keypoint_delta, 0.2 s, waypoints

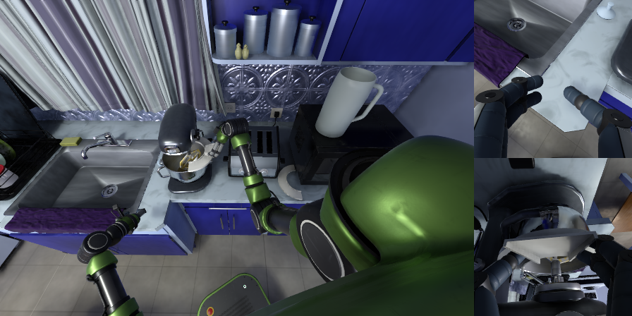R -122 635 593, -53 85 -3, 4 -1 -100, 63, tips 0 -41 145, 12 41 146, -12 36 147. L -465 758 308, -35 71 61, 87 0 50, 26, tips 0 22 146, 12 -21 147, -12 -21 147. Base. Head -30 50. Camera 1793, 0 77 64, 100 0 0

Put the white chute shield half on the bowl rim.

R464506500502500484500499512t500522496i500479497m500481497 L499500499506500503498501499t500500500i500500499m500499500 B500500500
